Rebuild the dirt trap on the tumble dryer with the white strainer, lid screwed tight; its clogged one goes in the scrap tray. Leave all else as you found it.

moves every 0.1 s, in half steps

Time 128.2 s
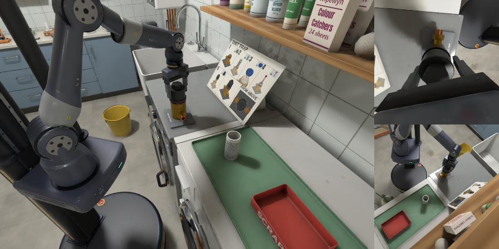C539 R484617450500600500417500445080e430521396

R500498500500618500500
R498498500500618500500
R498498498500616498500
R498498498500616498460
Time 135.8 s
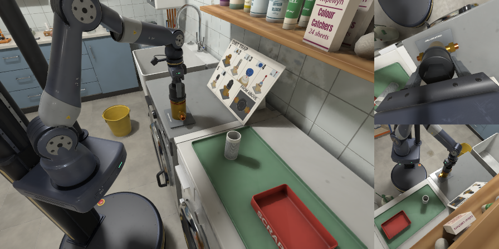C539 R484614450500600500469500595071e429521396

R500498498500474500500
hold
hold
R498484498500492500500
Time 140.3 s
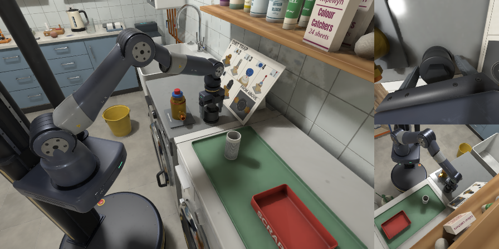C539 R523644445500600500588500547089e459548403

R498484498502508500500
R500468498502514498500
R500442498500526498500
R498420500500536500500
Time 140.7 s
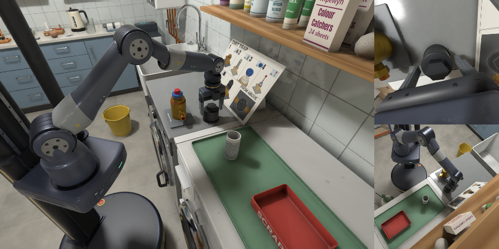C539 R523637445500600500593500536089e457545402

R496404500500544500500
R492398500502548500500
R476404501506554500500
R458414504510560499500
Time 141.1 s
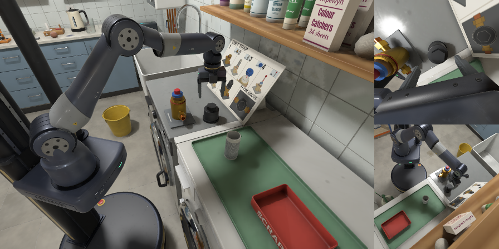C539 R521616445501600502600499500089e452537399

R438436509516560497500
R421458512520558495500
R409482513522554493500
R403498513524550491500
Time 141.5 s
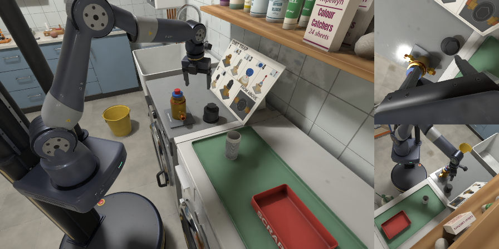C539 R505606448508599515590499456089e435522392

R406506511521544489500
R416508511517540487500
R436506508513530489500
R456502504510520493500
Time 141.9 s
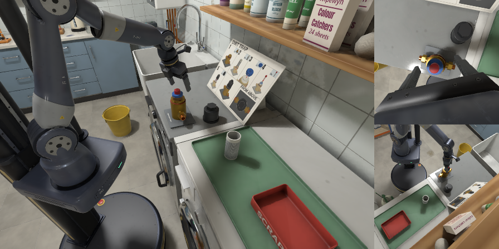C539 R487608450523595523573500431089e419513385

R478500501504510498500
hold
hold
hold
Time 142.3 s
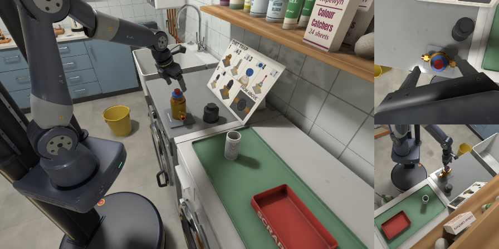C539 R484608451525594524570500428089e417512384

hold
R502512498500500500479
R504526498
R504534498
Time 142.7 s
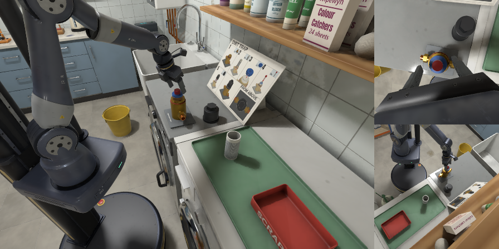C539 R485612451525594524570500428071e418513385

R500538498
R500536498
R500530498
R498516498
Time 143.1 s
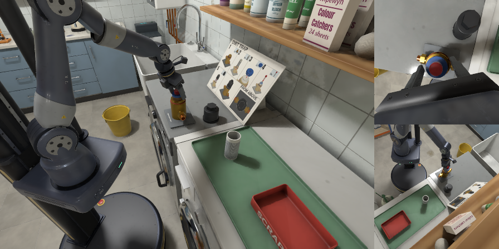C539 R485619451525594524570500428068e421515388

R498502498
hold
R500498498500500500460
R500498498500500500460
R500500498500500500460
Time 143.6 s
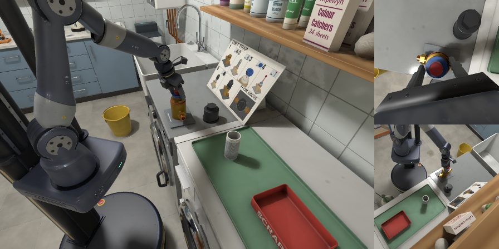C539 R485619451525594524570500428059e422515388

R498500498500500500460
R498498498500500500460
R498498498500500500490
R500498498500500500490
R500498498500500500490
hold
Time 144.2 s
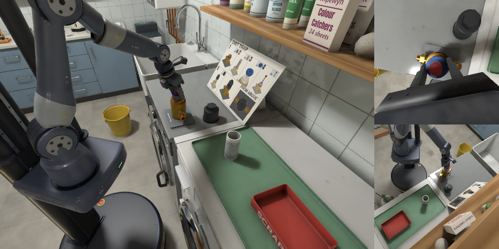C539 R485619451525594524570500428050e422515389

hold
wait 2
R498484498
R498464498
R500444498
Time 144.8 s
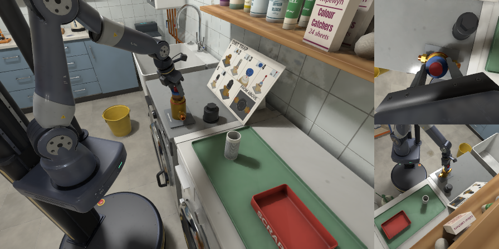C539 R485614451525594524570500428050e420514387

R500430498
R500424498
R500422498
R500422496
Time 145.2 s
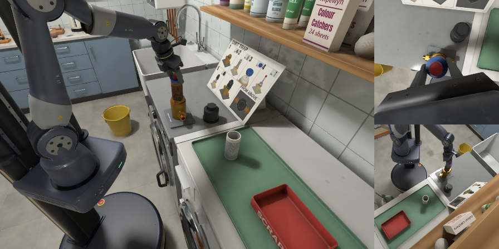C539 R485598450525594524570500428050e415512382

R502424492502502500500
R513438477500506500500
R526454459500510500500
R540478436500514500500
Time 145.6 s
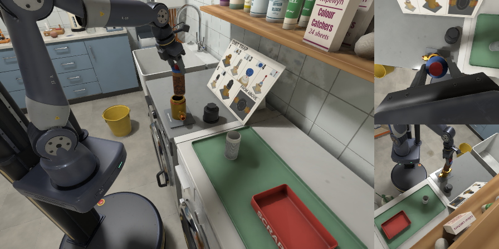C539 R489586444526594523566500425050e412510378

R549492417500518500500
R555500409500520500500
R555502409500520498500
R555502407500522498500
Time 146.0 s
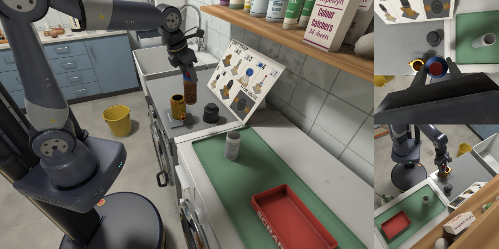C539 R502587425529594519554500416050e413510374

R555500407500522500500
R555500407500520500500
R555500407500520500500
R555500407500520498500
